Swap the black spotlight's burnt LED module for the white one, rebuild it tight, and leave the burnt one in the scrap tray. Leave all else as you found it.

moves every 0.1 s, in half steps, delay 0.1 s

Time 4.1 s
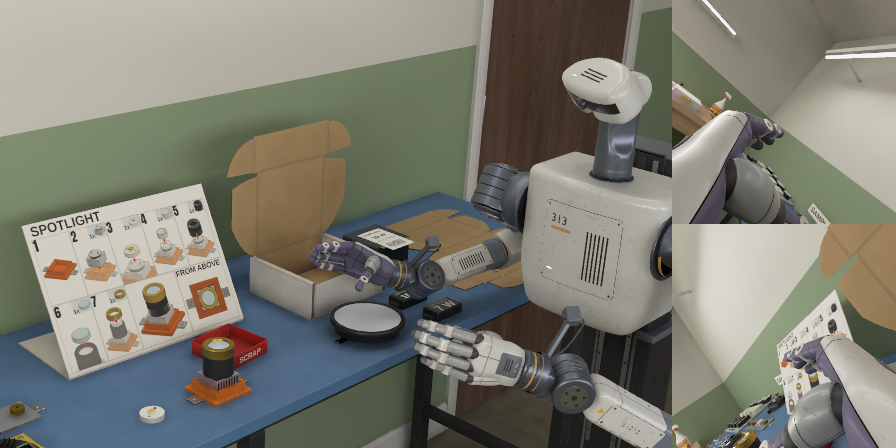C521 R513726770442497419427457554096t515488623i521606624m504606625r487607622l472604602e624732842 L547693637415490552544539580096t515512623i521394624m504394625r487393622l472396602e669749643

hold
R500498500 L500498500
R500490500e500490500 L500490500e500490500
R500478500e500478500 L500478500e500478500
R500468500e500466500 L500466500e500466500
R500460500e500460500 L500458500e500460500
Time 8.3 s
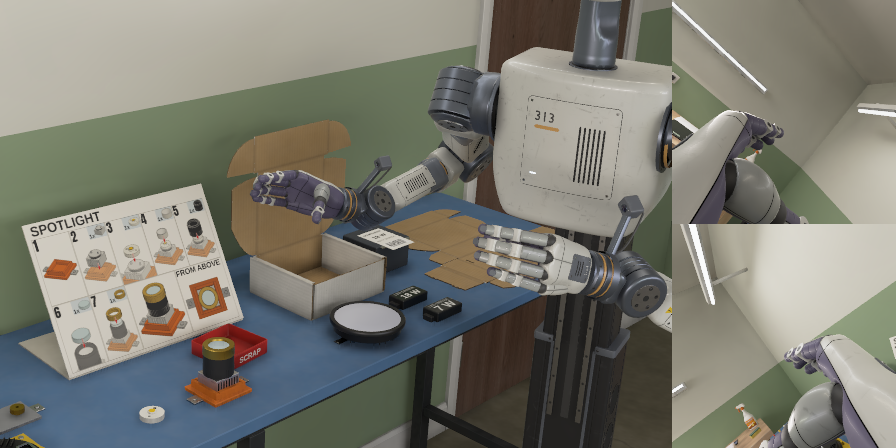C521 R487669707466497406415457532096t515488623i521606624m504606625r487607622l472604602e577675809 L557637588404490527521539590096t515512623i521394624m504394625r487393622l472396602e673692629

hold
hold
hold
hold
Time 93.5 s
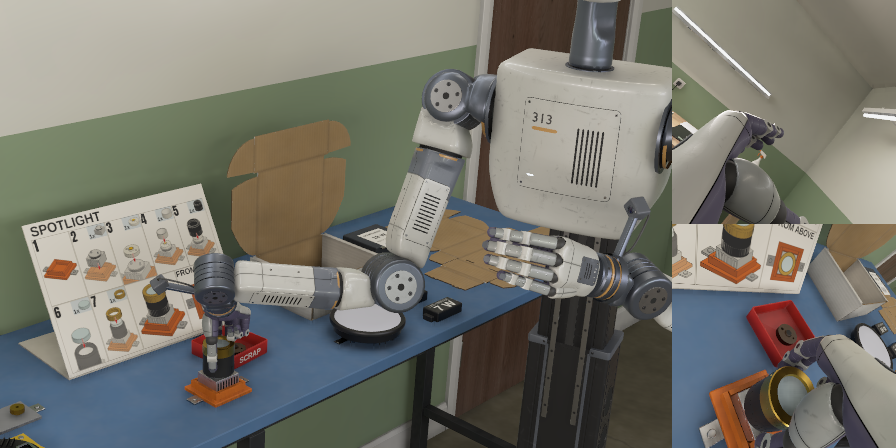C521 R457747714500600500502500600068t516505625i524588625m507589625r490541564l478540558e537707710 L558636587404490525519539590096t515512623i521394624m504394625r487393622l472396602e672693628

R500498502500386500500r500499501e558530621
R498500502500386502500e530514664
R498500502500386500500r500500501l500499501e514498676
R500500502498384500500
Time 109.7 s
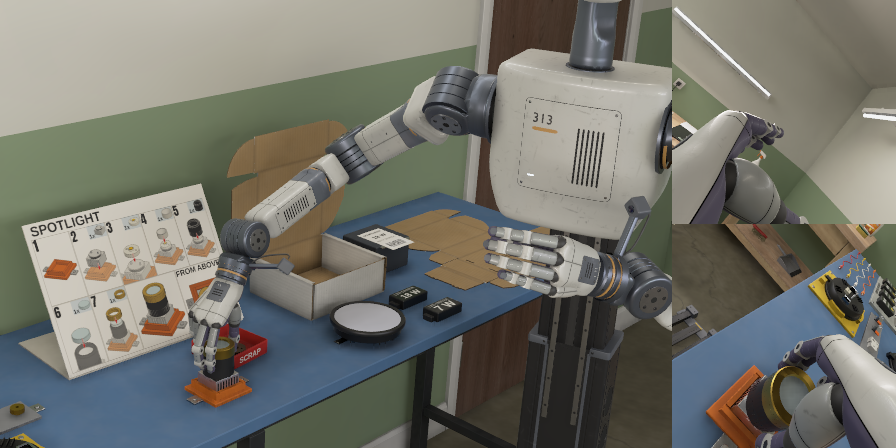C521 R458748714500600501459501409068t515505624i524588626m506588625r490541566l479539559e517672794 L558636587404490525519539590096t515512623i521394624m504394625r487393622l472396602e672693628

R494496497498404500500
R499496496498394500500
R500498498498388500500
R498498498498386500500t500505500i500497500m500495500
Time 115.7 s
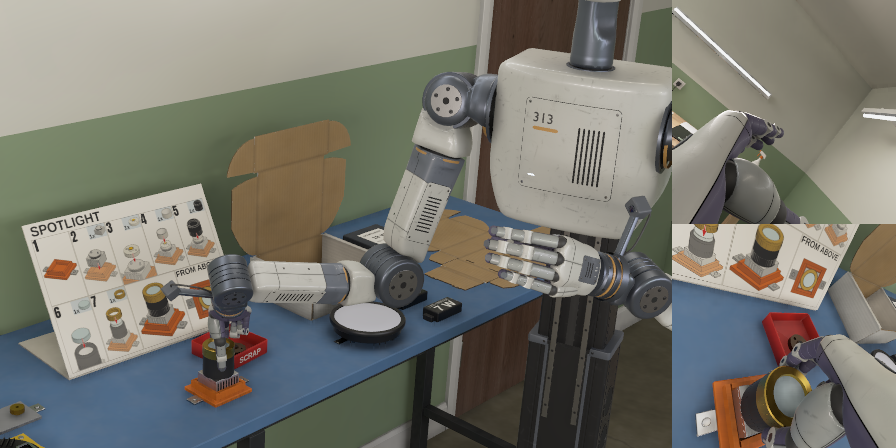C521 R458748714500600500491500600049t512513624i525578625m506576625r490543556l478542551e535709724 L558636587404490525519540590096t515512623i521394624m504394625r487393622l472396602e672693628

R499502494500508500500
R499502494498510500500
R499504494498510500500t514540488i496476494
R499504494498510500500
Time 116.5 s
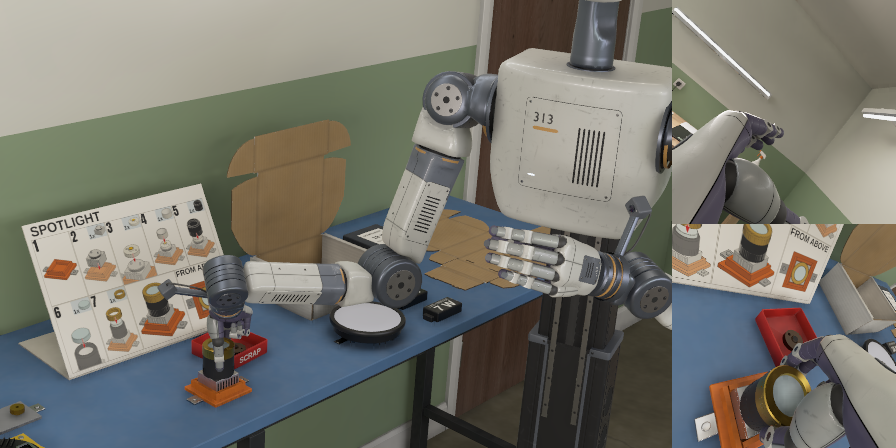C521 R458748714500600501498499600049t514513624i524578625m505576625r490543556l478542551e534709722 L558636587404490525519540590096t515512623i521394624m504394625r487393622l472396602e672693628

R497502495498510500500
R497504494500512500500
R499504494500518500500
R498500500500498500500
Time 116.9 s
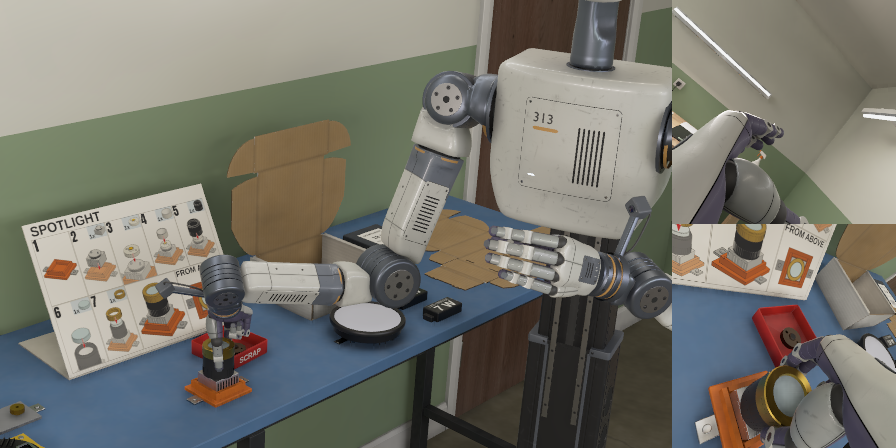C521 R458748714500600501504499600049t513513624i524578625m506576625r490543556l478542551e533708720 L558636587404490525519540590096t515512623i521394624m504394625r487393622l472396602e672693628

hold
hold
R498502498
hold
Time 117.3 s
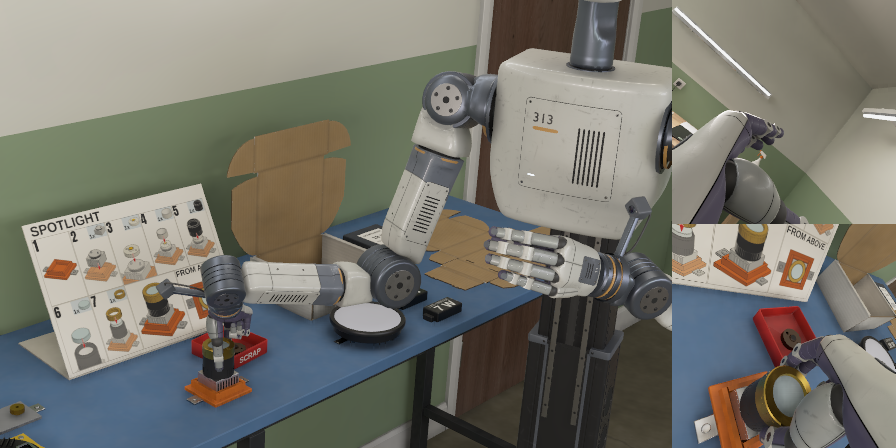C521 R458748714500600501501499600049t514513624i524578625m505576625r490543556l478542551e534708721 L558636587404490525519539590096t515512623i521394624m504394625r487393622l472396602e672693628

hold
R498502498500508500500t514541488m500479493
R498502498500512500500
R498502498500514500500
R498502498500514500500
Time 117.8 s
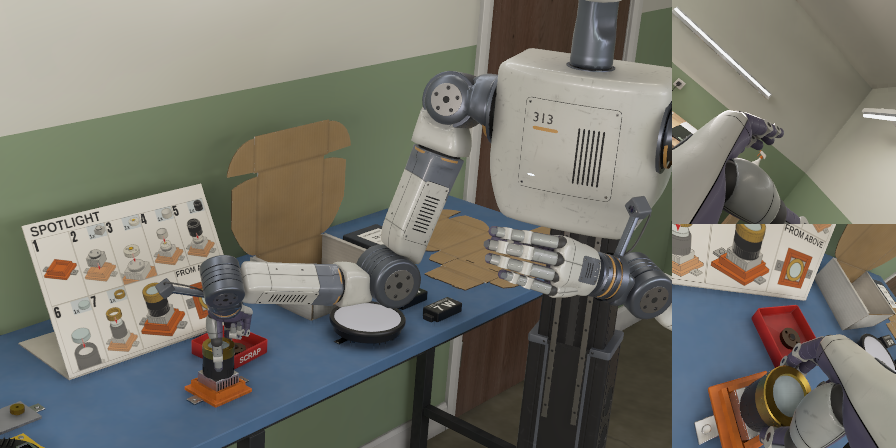C521 R458748714500600501504499600049t514512624i524578625m506576625r490543556l478542551e533708720 L558636587404490525519539590096t515512623i521394624m504394625r487393622l472396602e672693628

R500502498500512500500
hold
R500502498498508500500
R500500500500500500500
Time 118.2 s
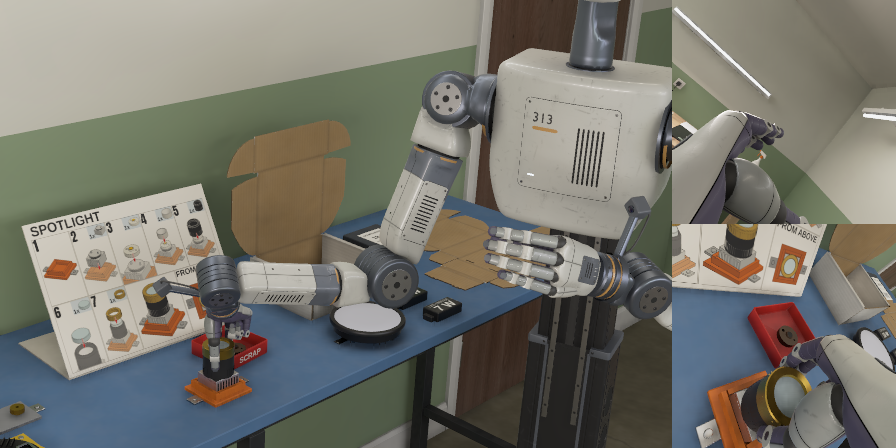C521 R458748714500600501509499600049t517512624i524577625m506576625r490543556l478542551e532708719 L558636587404490525519539590096t515512623i521394624m504394625r487393622l472396602e672693628

hold
Rt510541488
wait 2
Rt506528494i497485497m500486496
Rt501507500i499496500m500496500
Rt500498500i500502500m500501500
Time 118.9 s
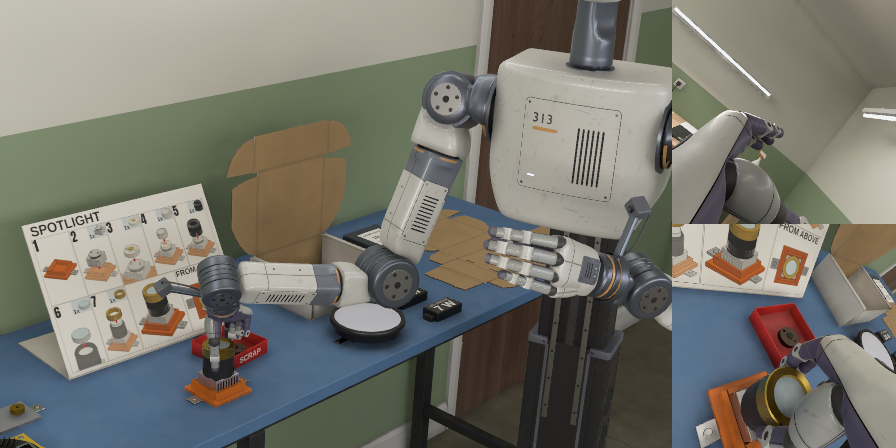C521 R458748714500600501507499600050t517512624i524577625m506576625r490543556l478542551e533708720 L558636587404490525519539590096t515512623i521394624m504394625r487393622l472396602e672693628

Rt501497500i500504500m500503500
Rt501494500i500507500m500506500r500499501l500500501
Rt500487499i500516499m500516499r500498504l501498503
Rt498491500i500511500m500514500r500497505l501497504
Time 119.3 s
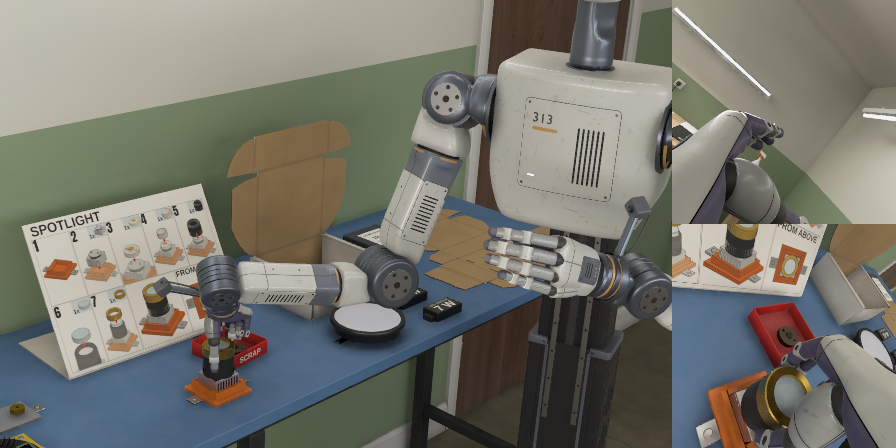C521 R458748714500600501508499600060t517507625i524583625m506581626r490542556l478542551e532708719 L558636587404490525519539590096t515512623i521394624m504394625r487393622l472396602e672693628

Rt498496500m500508500r500499506l500499503
Rt498502500i499500500l500499502
Rr500500502l500500502
R500492500r500500502
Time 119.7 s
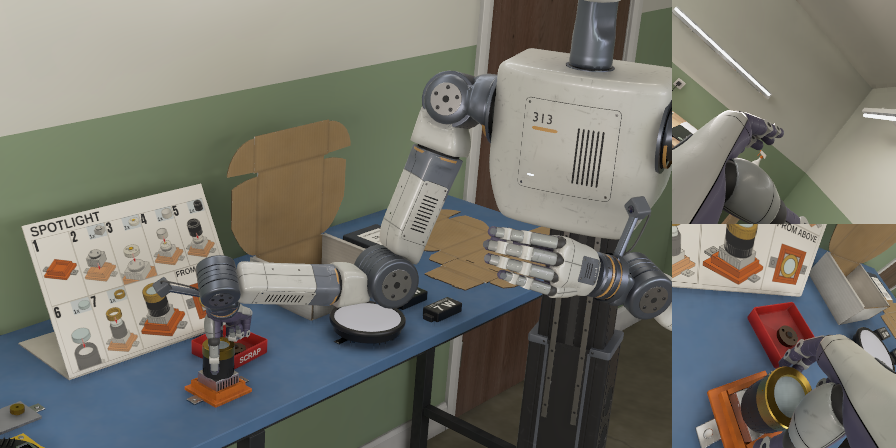C521 R458748714500600501509499600076t515501624i524592625m506592626r490541562l478540555e532708719 L558636587404490525519539590096t515512623i521394624m504394625r487393622l472396602e672693628

R500470500t500501500r500500502l500500502e505496476
R498444500r500500502e513492449
R500418498500498500500r500500502l501500502e516486428
R506402499499488504500t500492500i500508500m501508499r500500502e521488434
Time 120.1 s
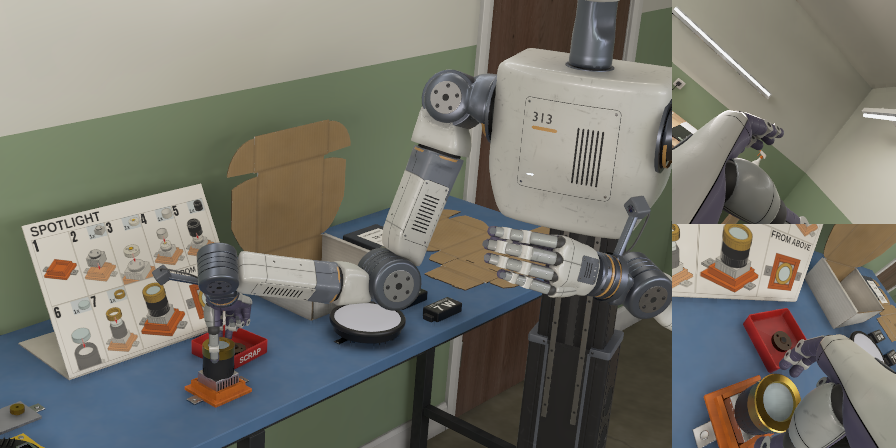C521 R457740714500600500509500600075t515502624i523592625m506591626r490540564l478540557e534707715 L558636587404490525519539590096t515512623i521394624m504394625r487393622l472396602e672693628

R516398500500468512500t500486499i500513500m501515500e544500458
R525406506502450518500l500500501e563516497
R533426511503438525500i500507499m500508500e571532556
R535448511504432527500e570540607
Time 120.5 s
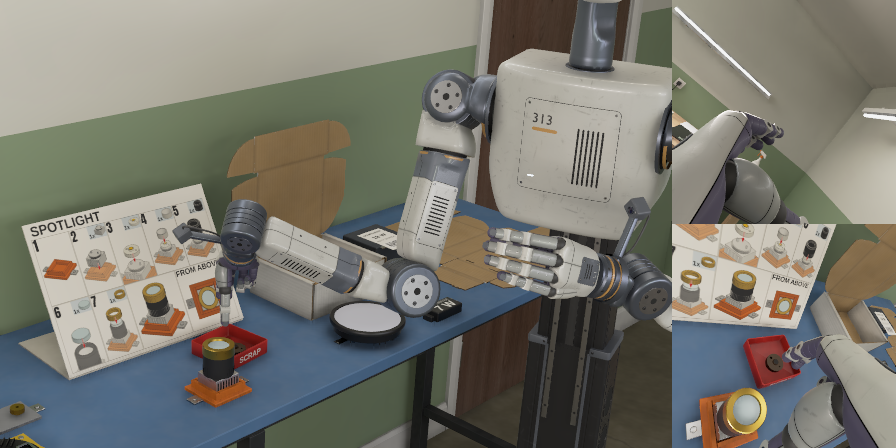C521 R460720714491600499484500599096t515489623i523604625m507605626r490540566l479539559e541707706 L558636586404490525519539590096t515512623i521394624m504394625r487393622l472396602e672693628

R535470507507432525500e567534632
R532484504507438523500e563522628
R530492504507448521500e564510608
R528498504508458517500e558502593
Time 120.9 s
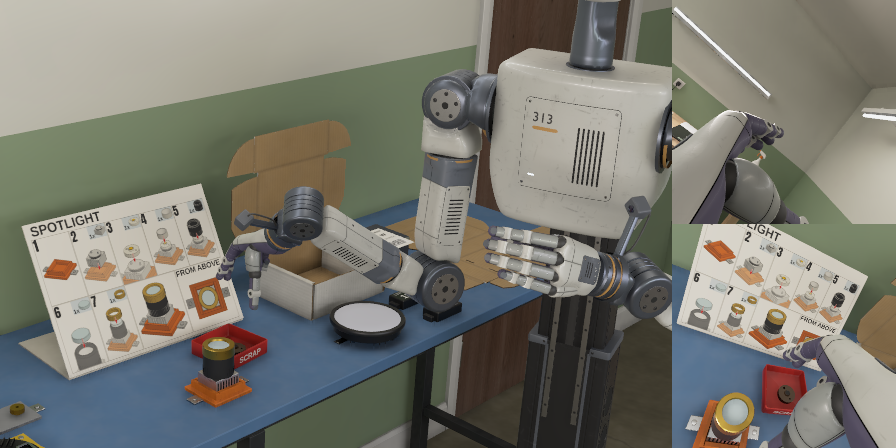C521 R467714716475597496444489582096t515488623i524606624m507606625r490540566l478539559e555713729 L558636587404490525519540590096t515512623i521394624m504394625r487393622l472396602e672693628

R526502502508468515500e540494590
R520504503505476511500e523490584
Re509492552
R504502501
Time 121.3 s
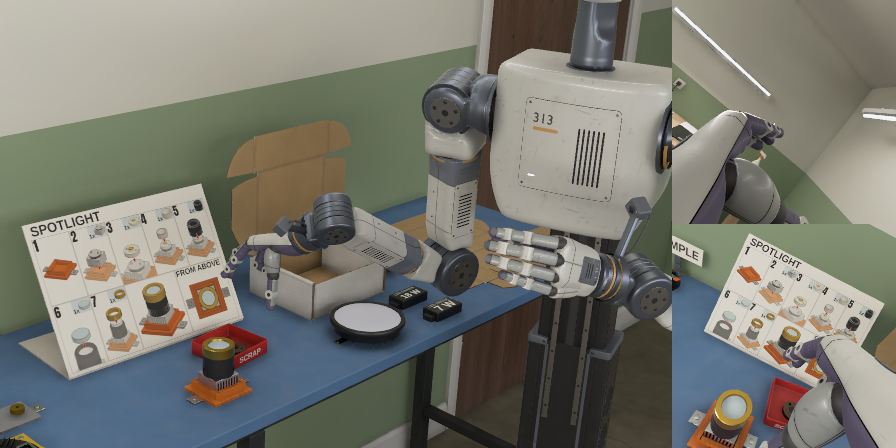C521 R471715716467594494430480568096t515488623i524606624m506606625r490540566l478539559e563713747 L558636587404490525519539590096t515512623i521394624m504394625r487393622l472396602e672693628

R500502498500500500500
hold
hold
hold
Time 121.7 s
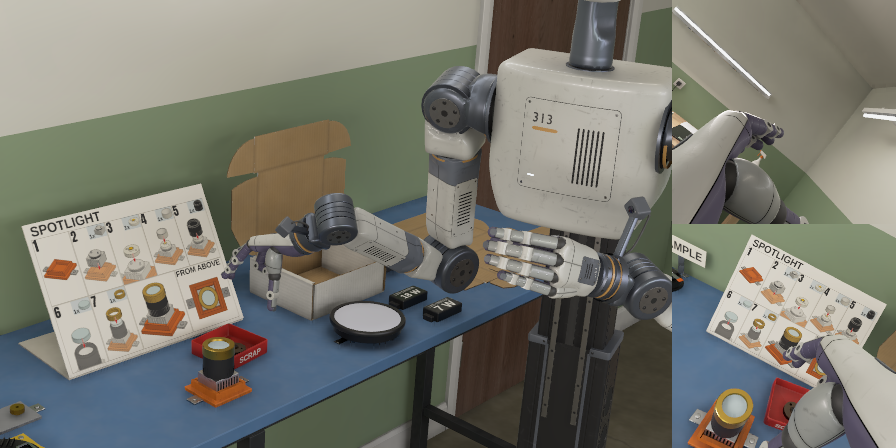C521 R471715716467594494429480568096t515488623i524606624m506606625r490540566l478539559e564712749 L558636587404490525519539590096t515512623i521394624m504394625r487393622l472396602e672693628

hold
hold
hold
hold
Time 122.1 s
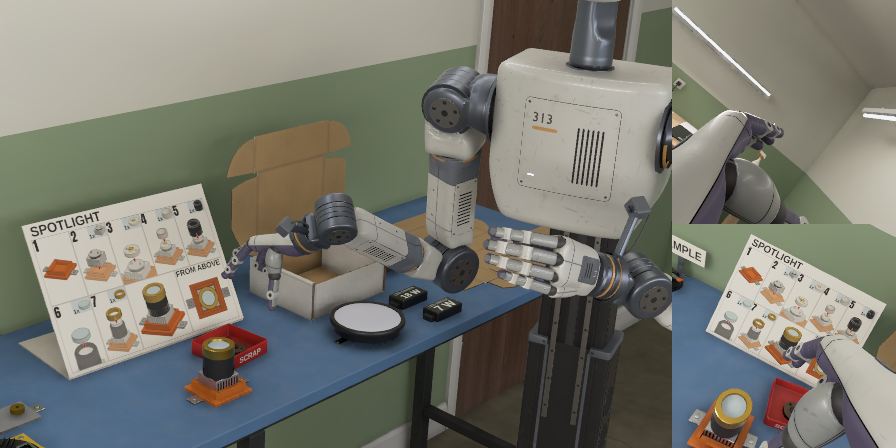C521 R471715716467594494429480568096t515488623i524606624m506606625r490540566l478539559e564712749 L558636587404490525519539590096t515512623i521394624m504394625r487393622l472396602e672693628

hold
hold
hold
hold
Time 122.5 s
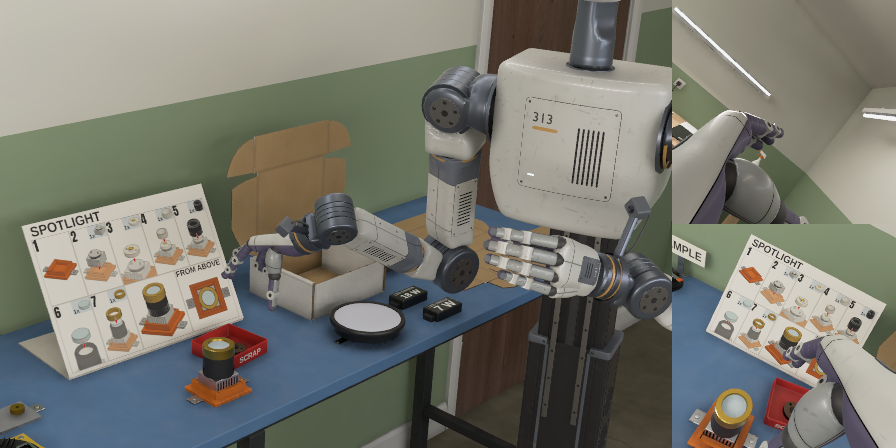C521 R471715716467594494429480568096t515488623i524606624m506606625r490540566l478539559e564712749 L558636587404490525519539590096t515512623i521394624m504394625r487393622l472396602e672693628

hold
hold
hold
hold
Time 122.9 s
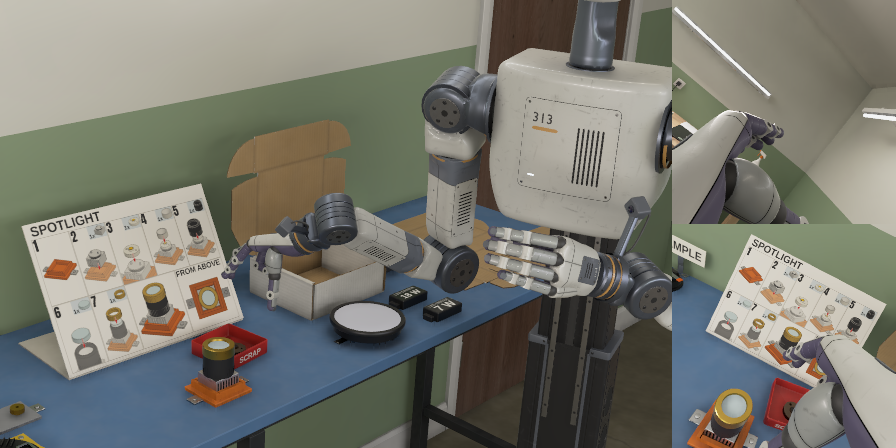C521 R471715716467594494429480568096t515488623i524606624m506606625r490540566l478539559e564712749 L558636587404490525519539590096t515512623i521394624m504394625r487393622l472396602e672693628

done
